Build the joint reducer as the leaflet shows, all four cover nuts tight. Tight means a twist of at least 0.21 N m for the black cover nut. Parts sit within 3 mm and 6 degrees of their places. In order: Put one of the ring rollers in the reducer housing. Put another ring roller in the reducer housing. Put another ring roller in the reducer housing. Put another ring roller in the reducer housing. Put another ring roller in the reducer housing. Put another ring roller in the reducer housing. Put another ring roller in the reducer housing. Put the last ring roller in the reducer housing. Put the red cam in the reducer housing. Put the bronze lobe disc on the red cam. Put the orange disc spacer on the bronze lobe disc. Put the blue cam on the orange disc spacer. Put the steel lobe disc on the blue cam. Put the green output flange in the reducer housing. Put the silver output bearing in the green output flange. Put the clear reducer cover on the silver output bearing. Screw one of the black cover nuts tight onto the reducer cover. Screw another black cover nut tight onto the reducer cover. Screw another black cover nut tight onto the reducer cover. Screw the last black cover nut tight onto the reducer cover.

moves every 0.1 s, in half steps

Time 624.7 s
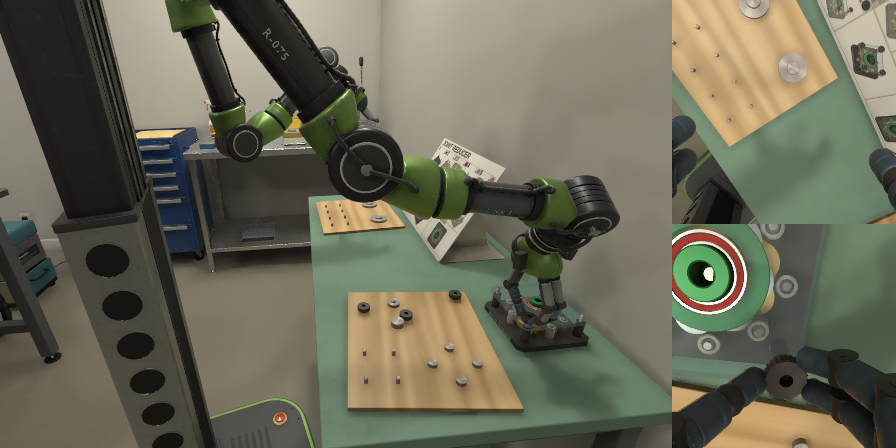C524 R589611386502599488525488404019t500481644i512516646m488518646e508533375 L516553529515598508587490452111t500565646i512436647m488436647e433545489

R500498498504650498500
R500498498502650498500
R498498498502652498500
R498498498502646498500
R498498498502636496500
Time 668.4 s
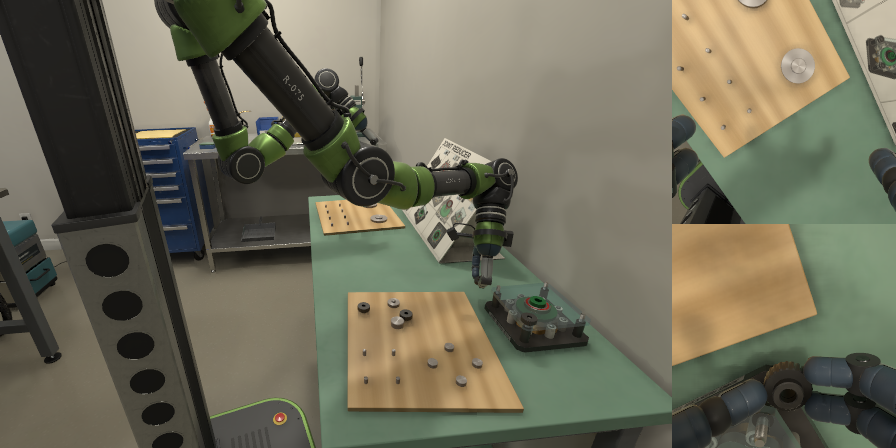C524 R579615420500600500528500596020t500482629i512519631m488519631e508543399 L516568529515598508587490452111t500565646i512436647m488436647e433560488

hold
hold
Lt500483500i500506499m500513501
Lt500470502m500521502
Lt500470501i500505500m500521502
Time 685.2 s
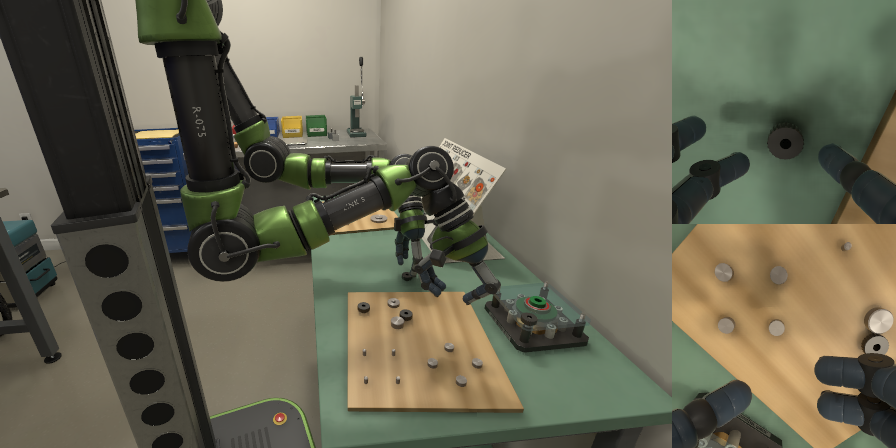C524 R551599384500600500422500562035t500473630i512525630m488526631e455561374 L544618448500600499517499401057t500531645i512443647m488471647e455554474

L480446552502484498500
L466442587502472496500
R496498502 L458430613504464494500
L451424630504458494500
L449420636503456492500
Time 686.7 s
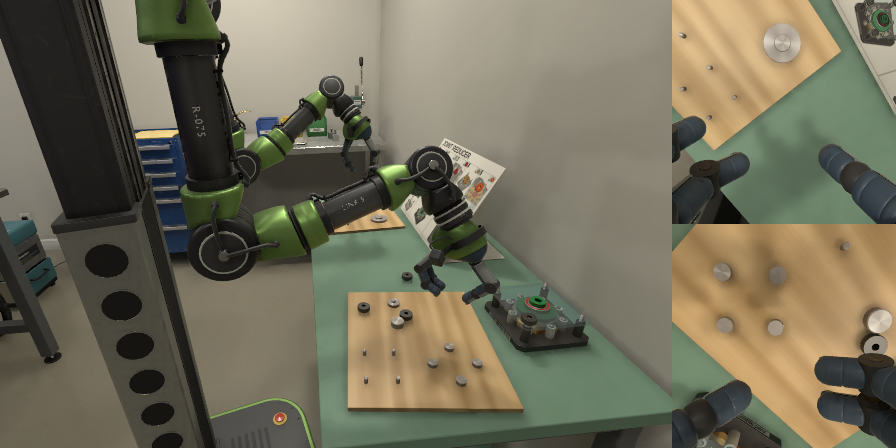C524 R551599385500600500422500562035t500473630i512525630m488526631e455561374 L518571522515599507584491446057t500531645i512443647m488471647e432560486

L480470552
hold
L496494506502496500500
hold
hold
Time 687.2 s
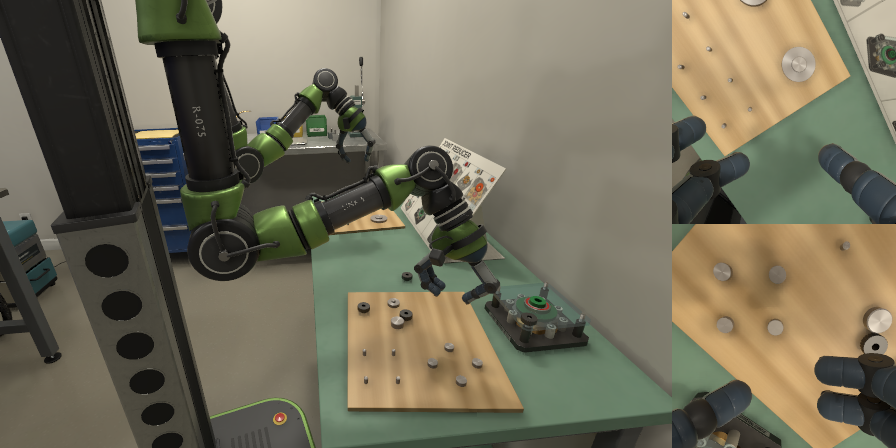C524 R551599385500600500422500562035t500473630i512525630m488526631e455561374 L515568529516598508587490452057t500531645i512443647m488471647e433560488

hold
Rt500498502i500502502m500502502
Rt500487510i500512510m500512510
Rt500470517i500530517m500529517
Rt500460513i500537514m500536514
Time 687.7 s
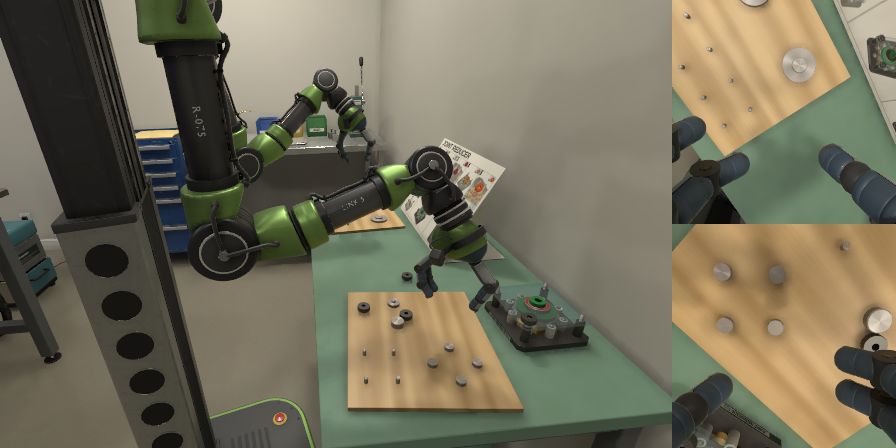C524 R551599385500600500422500562077t500452644i512546645m488546645e455561374 L515568529516598509587490453057t500531645i512443647m488471647e433560488

Rt500467505i500531506m500530506
Rt500482500
Rt500492499i500510499m500511499
Ri500506499
hold
R498494498 L498494500
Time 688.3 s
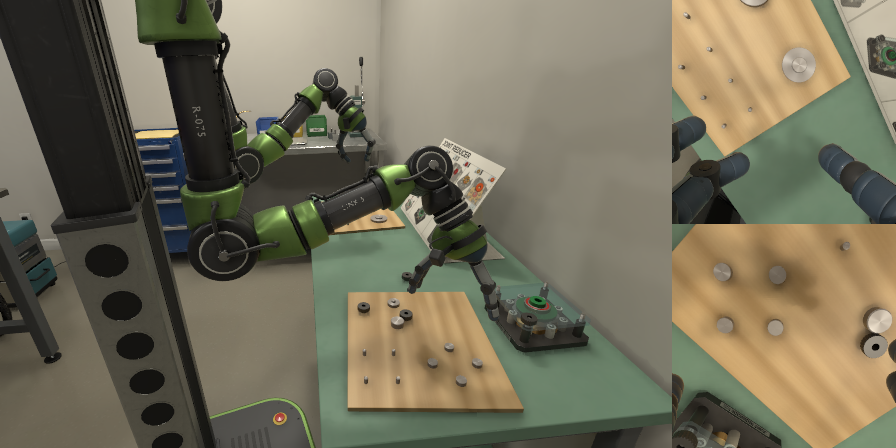C524 R551599385500600500422500562126t500425646i512574647m488574647e455561374 L515568529516598509587490452057t500531645i512443647m488471647e433560488

R498482498e500482500 L498480500e502482502
R498464498e500464500 L498462500e502464502
R498446500e502450500 L498446498e502450502
R498438500e502446500 L498438498e504446504
R498438500e502446500 L498438498e504446504
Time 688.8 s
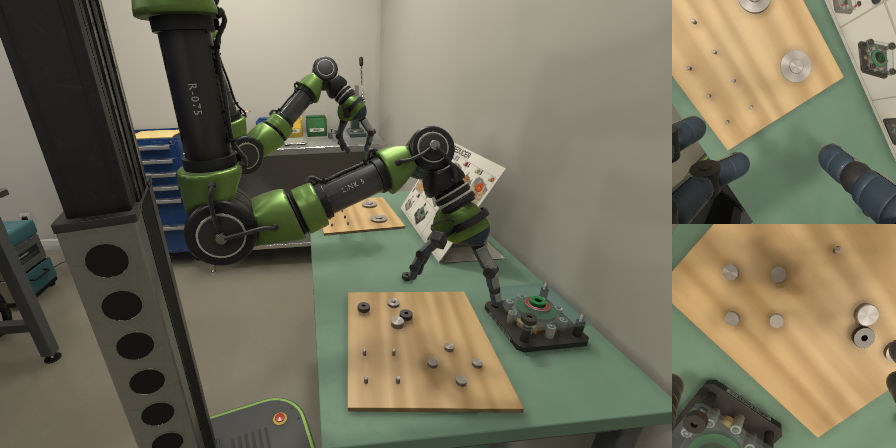C524 R551590385500600500422500562126t500425646i512574646m488574647e456555374 L515558529516598509587490452057t500531645i512443647m488471647e433553489

R498448498e500446500 L498448498e500446500
R500466498e498456500 L498466498e496458498
hold
hold
R498498500 L498498500
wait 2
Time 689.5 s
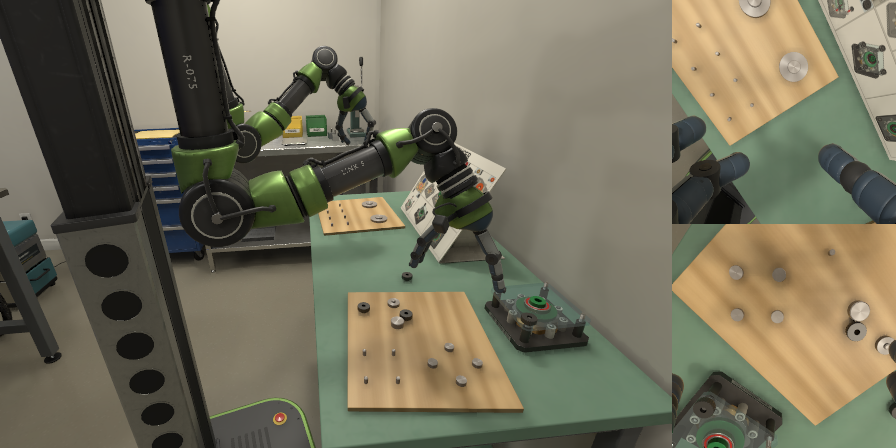C524 R551585385500600500422500562126t500425646i512574646m488574647e455547374 L516553529516598509587490453057t500531645i512443647m488471647e433545488

hold
R494512524t500506500i500494500m500494500
R492526555500498498500t500512500i500488500m500488500
R486546593500496500500t500511500i500488500
R484560621500494500500t500510499i500489499m500491499
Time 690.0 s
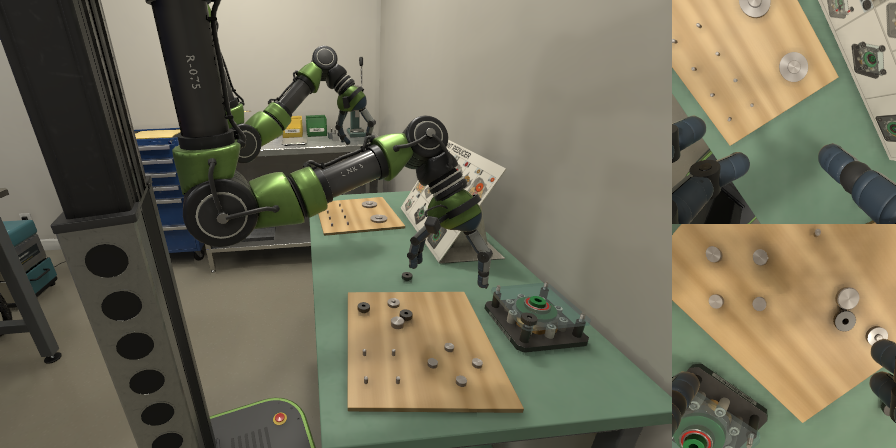C524 R550590395500600500421500561108t500437646i512562647m488563647e456547374 L515553529516598509587490453057t500531645i512443647m488471647e433545488

R482568640500492500500t500511499i500489499m500490499
R480572646502492500500t500511500i500488500m500489500
R478572648502492500500t500512500i500487500m500489500
R480572648502494500500t500512500i500487500m500488500
R480572648502494500500t500512500i500488500m500489500
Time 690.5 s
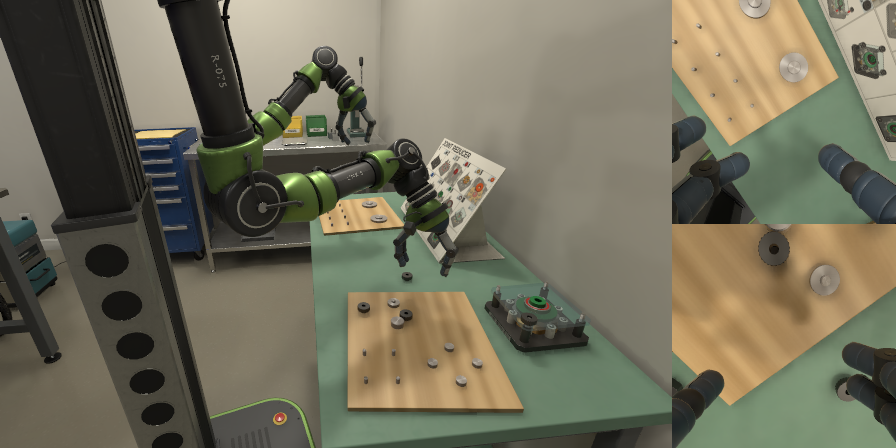C524 R546605426500600499418501557073t500454645i512543646m488546647e464547379 L516553529516598509587490453057t500531645i512443647m488471647e433545488

R480570642502494500500t500512500i500488500m500488500
R482558620502494500500t500512500i500488500m500488500
R486542591t500512500i500488500m500488500
R492524553t500511500i500495500m500488500
R496510524502498500500t500505500i500495500m500495500
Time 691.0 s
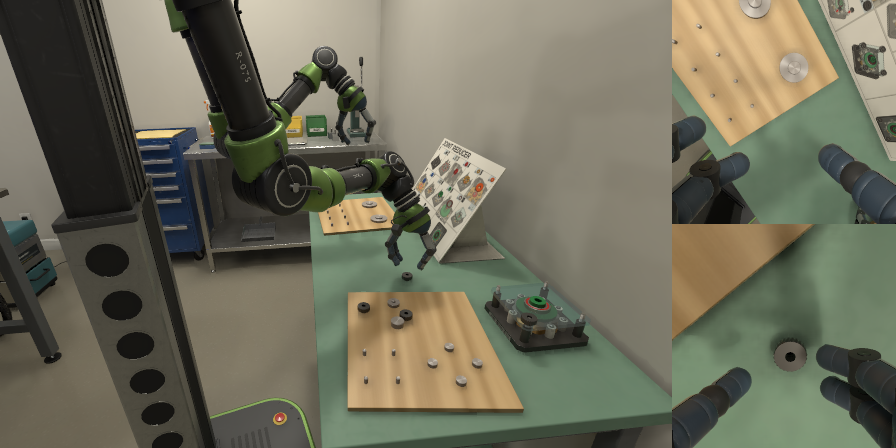C524 R544615447500600499416501554040t500472646i512529646m488529647e473544392 L516553529516598509587490453057t500531645i512443647m488471647e433545488

Rt500504500i500496500m500495500
R498500498t500503499i500497500m500498499
Rt500501500m500497500
hold
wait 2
R500498496
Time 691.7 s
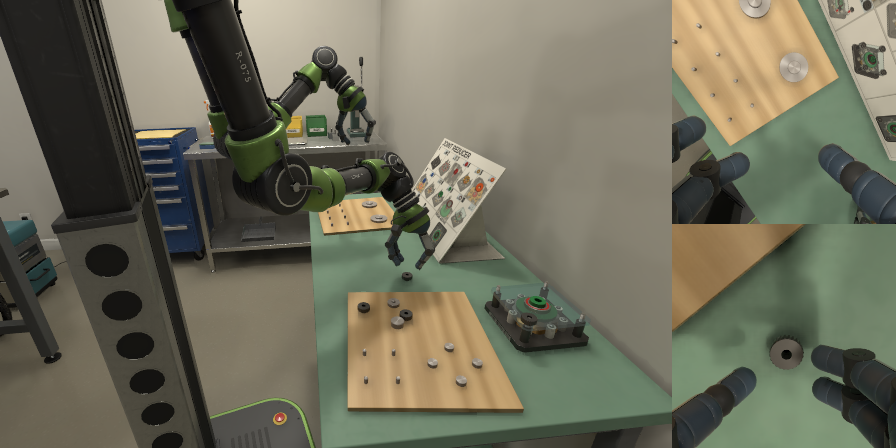C524 R544616447500600500416500554035t500473646i512526646m488525647e473544392 L515553529516598509587490453057t500531645i512443647m488471647e433545488

hold
hold
hold
hold
R498516500
R496534502
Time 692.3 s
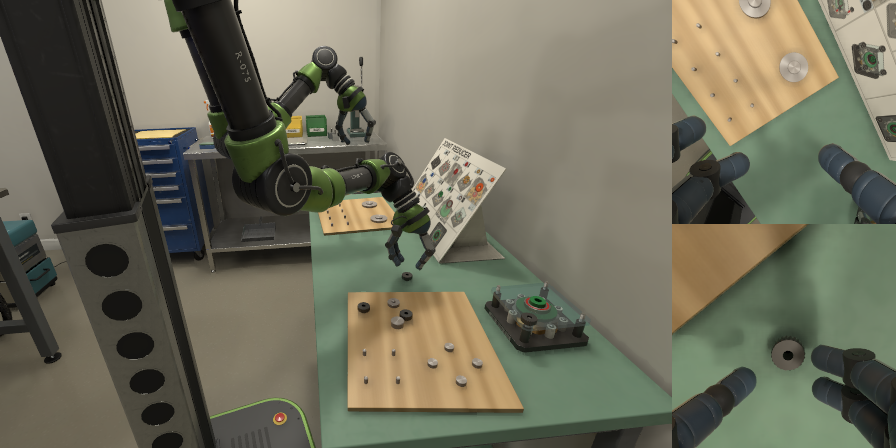C524 R544616447500600500416500554035t500473646i512526646m488525647e473544392 L515553529516598509587490453057t500531645i512443647m488471647e433545488

R496544500
R498542500
R498532498
R500520498
R498510498
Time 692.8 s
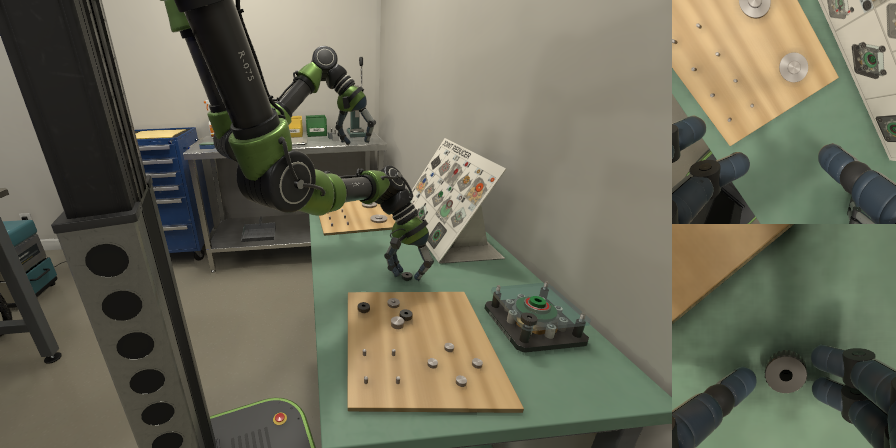C524 R543624447500600500416500554035t500473646i512526646m488525647e474543394 L516553529516598509587490453057t500531645i512443647m488471647e433545488

hold
hold
hold
Rt500505500i500496500m500495500
hold
Rt500505500i500496500m500494500
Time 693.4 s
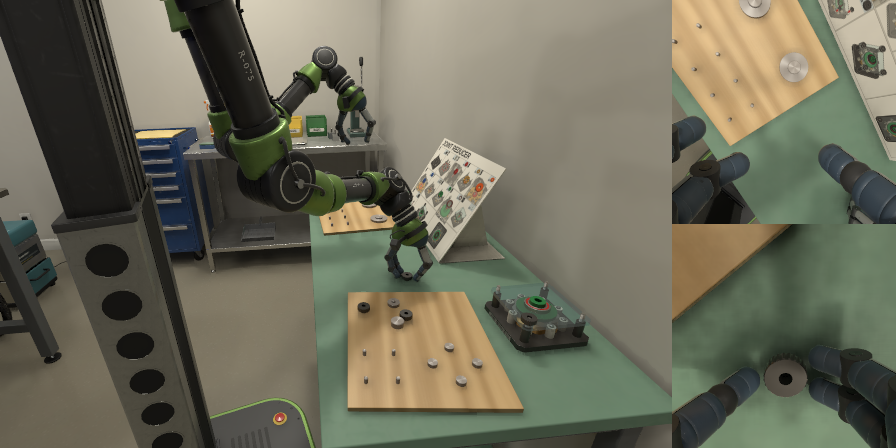C524 R543625447500600500416500554029t500477646i512523646m488522647e474543394 L515553529516598509587490453057t500531645i512443647m488471647e433545488

Rt500505500i500496500m500494500
Rt500505500i500496500m500495500
Rt500503500i500496500m500494500
R500496498t500500499i500496500m500499499
R500492498t500503499i500499500m500497499
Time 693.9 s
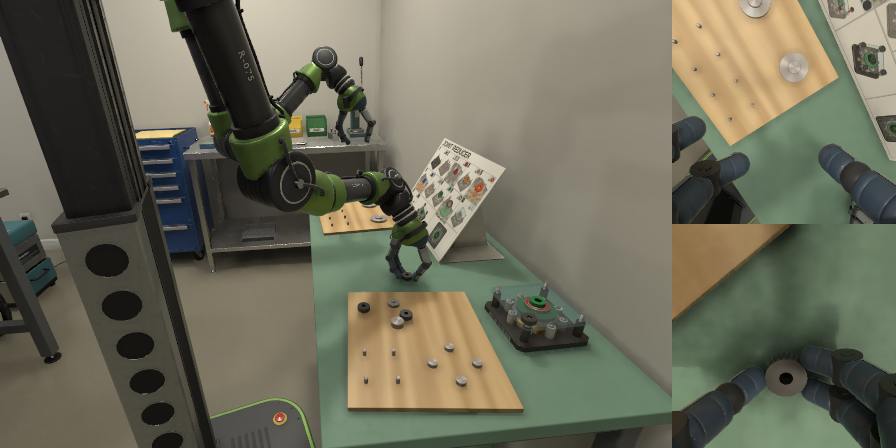C524 R543625447500600500416500554022t500480646i512519647m488518648e474543394 L515553529516598509587490453057t500531645i512443647m488471647e433545488

R500482498t500507498i500498499m500495498
R500468498t500511497i500496498m500493498
R507454491500496500500t500509497i500495498
R523442478500490500500m500492497
R547440459500480502500
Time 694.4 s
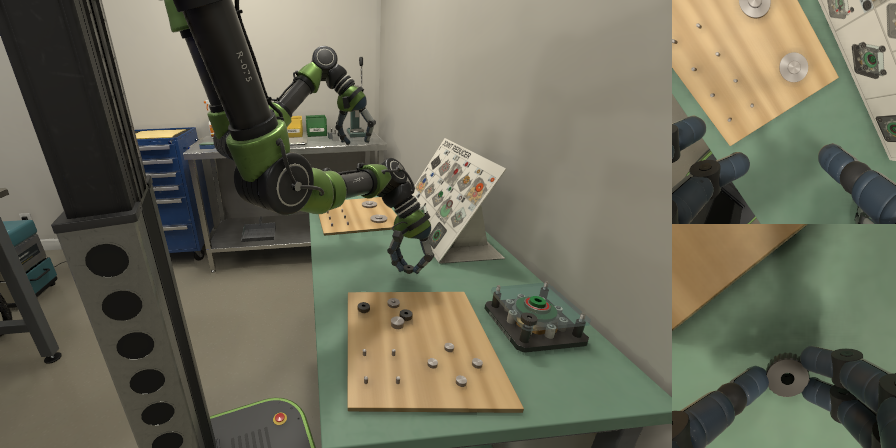C524 R545618446500600500415500552019t500482645i512519646m488518647e473544392 L515553529516598509587490453057t500531645i512443647m488471647e433545488

R574446439500468502500
R595452423500460502500
R608454412500454500500
R616458406500452500500
R618466404500450500500
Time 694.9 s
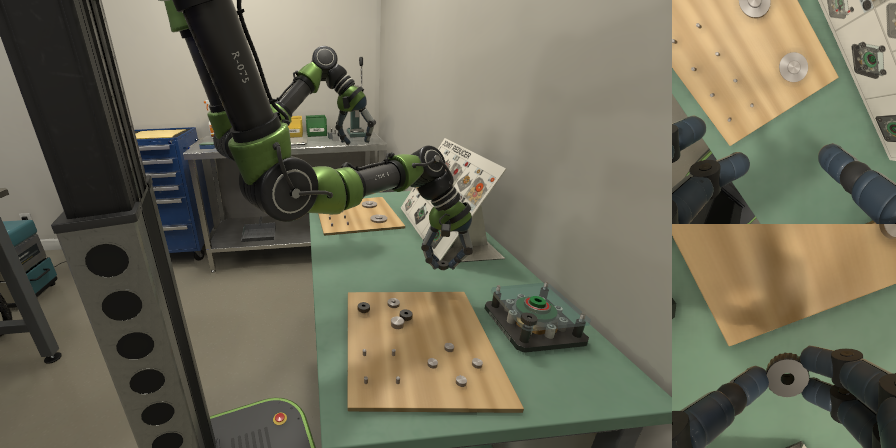C524 R564608431498600500404498526019t500482645i512519646m488518647e476544387 L516553529516598509587490453057t500531645i512443647m488471647e433545488

R614474406500452500500
R604486415500456498500
R585494430502466498500
R559502450502476498500
R534506468500484498500
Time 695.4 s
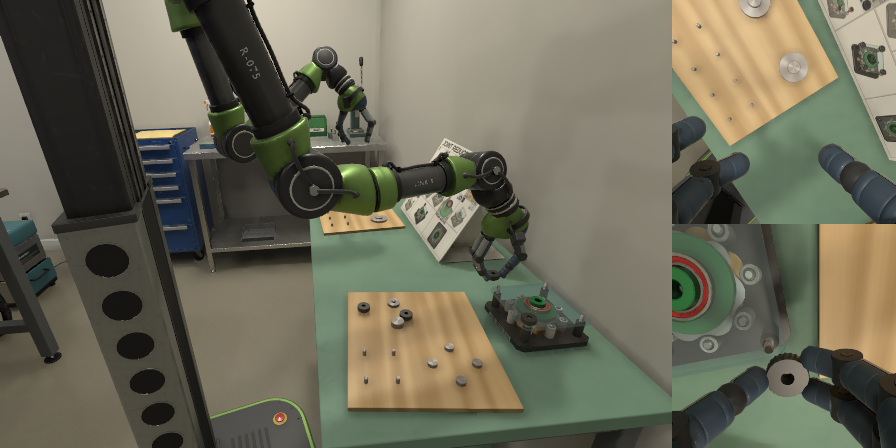C524 R585605415498600500400498498019t500482645i512519646m488518647e487542385 L516553529516598509587490453057t500531645i512443647m488471647e433545488

R515506485
hold
R498502498500500500500
hold
hold
hold
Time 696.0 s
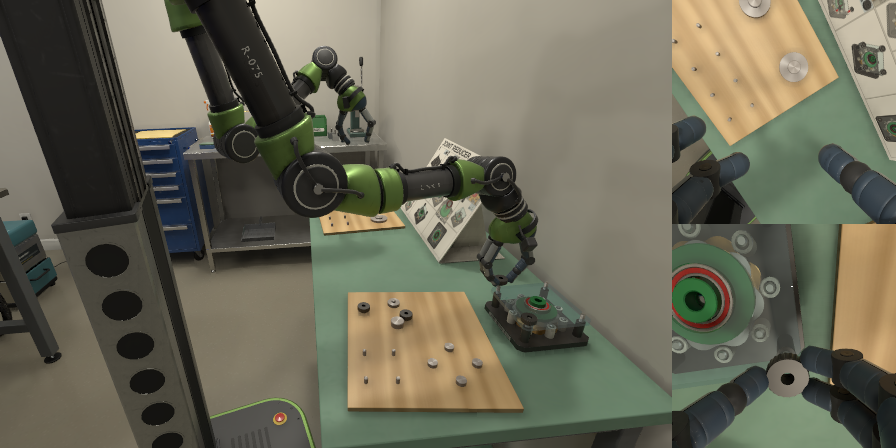C524 R587606413498600500400498494019t500482645i512519646m488518647e488541384 L516553529516598509587490453057t500531645i512443647m488471647e433545488

hold
R498500502
hold
R498502502
R498504500
R498504500
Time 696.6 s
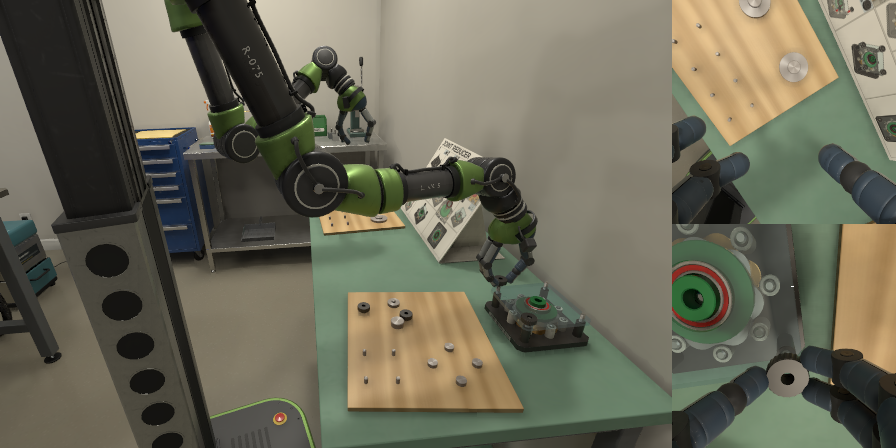C524 R587607413498600500400498494019t500482645i512519646m488518647e489541385 L516553529516598509587490453057t500531645i512443647m488471647e433545488

R498504500
R498504500
R498504498
R498506498
R498506498
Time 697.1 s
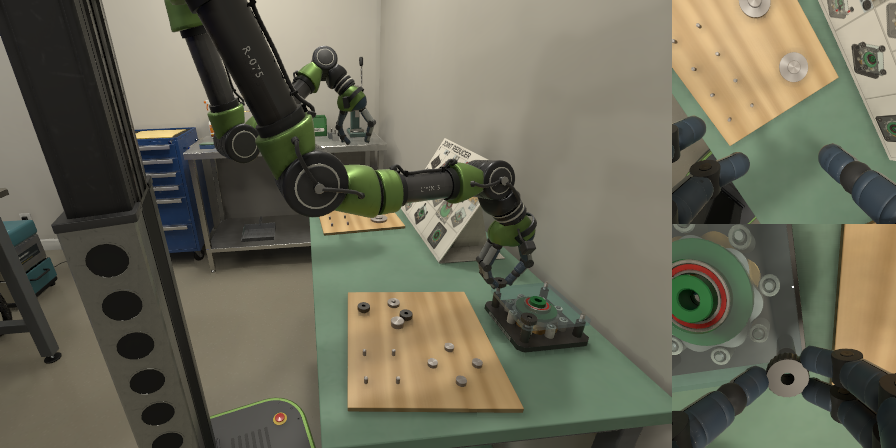C524 R587609413498600500400498494019t500482645i512519646m488518647e489541385 L516553529516598509587490453057t500531645i512443647m488471647e433545488

R498508498
R498506500
R498504500
hold
hold
R498500498500522500500i500493497m500491497
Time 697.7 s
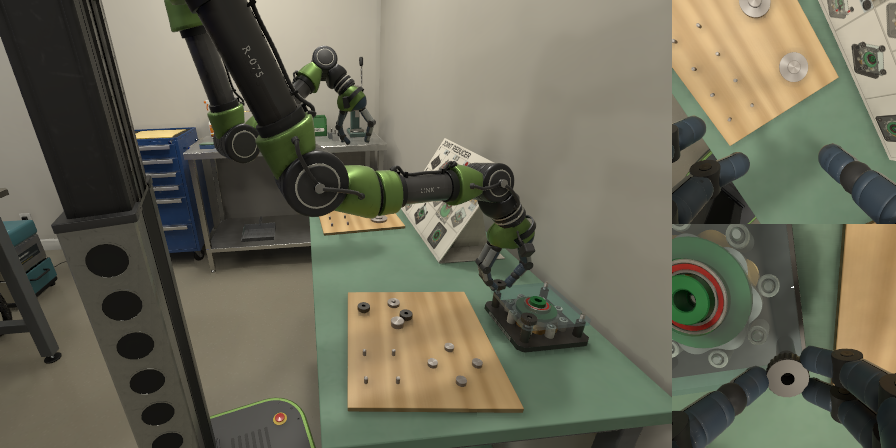C524 R587610413498600500400498494019t500482645i512519646m488518647e489541385 L515553529516598509587490452057t500531645i512443647m488471647e433545488

R498498498500548500500t500510497i500491497m500489497
R498498498500586504500t500511496m500489496
R500498498503614508500
R500498496505632510500
R498498496507638510500
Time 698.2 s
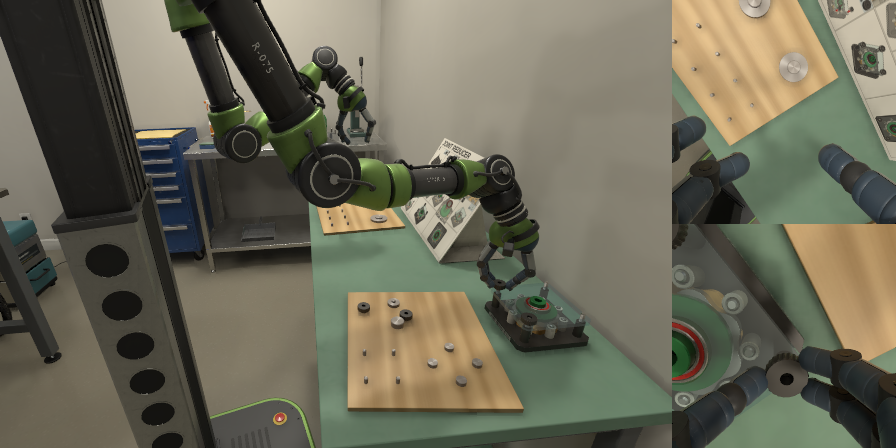C524 R587610413495600504415493552019t500482645i512518646m488517647e495538389 L516553529516598509587490452057t500531645i512443647m488471647e433545488

R498498496507640508500
R496498498504642504500
R496498498502642502500
R494498500500642502500
R496498500500642502500
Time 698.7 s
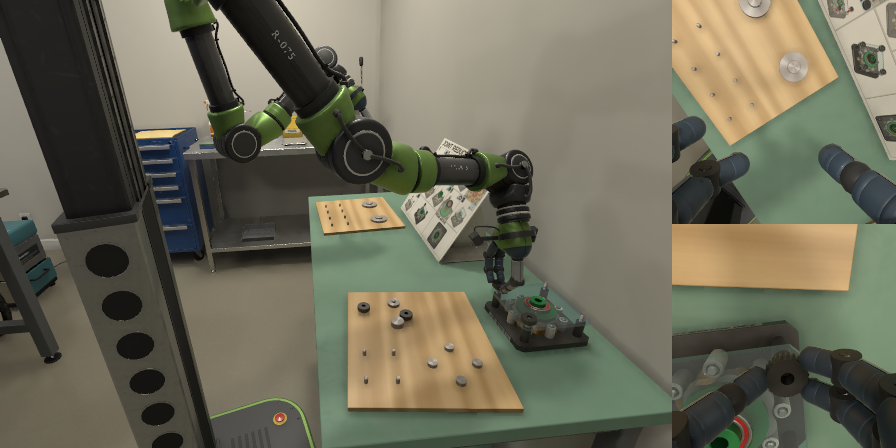C524 R586610412501599511499489599019t500482645i512518646m488517647e507530393 L515553529516598509587490452057t500531645i512443647m488471647e433545488

R496498502500642504500
R496498502500642504500
R496498504502642502500
R496498504502642502500
R498498504502640502500
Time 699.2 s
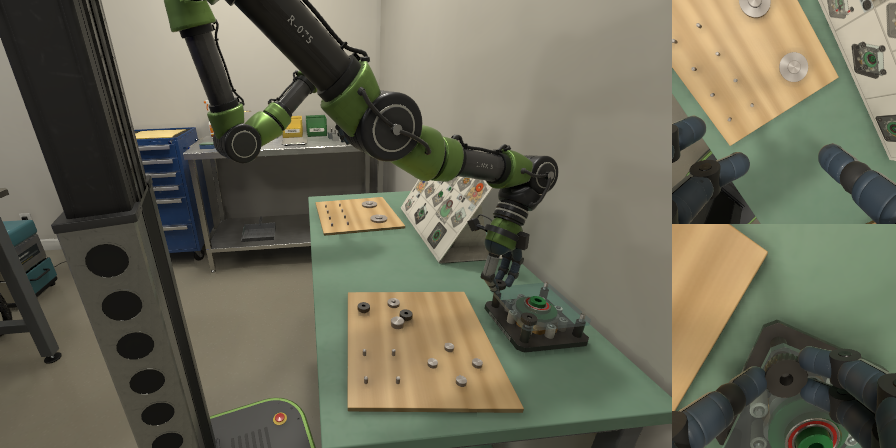C524 R586610413510599505585489552019t500481645i512518646m488517646e518522394 L515553529516598509587490453057t500531645i512443647m488471647e433545488

R498498504502640502500
R500498504504642500500
R500498504504642500500
R502498504504642500500
R502498504504642500500
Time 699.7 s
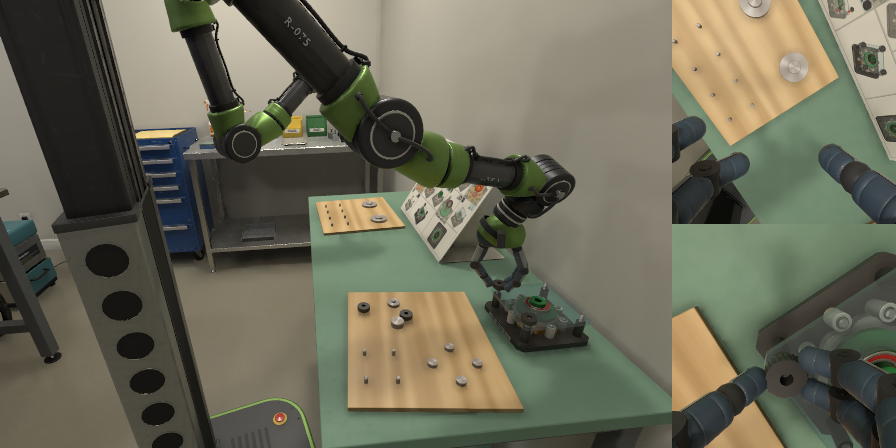C524 R586610413509599494589489455019t500481645i512518646m488517647e516525389 L515553529516598509587490453057t500531645i512443647m488471647e433545488

R504498504504642498500
R504498502504642498500
R504498502502642498500
R504498500502642498500
R504498500502644498500
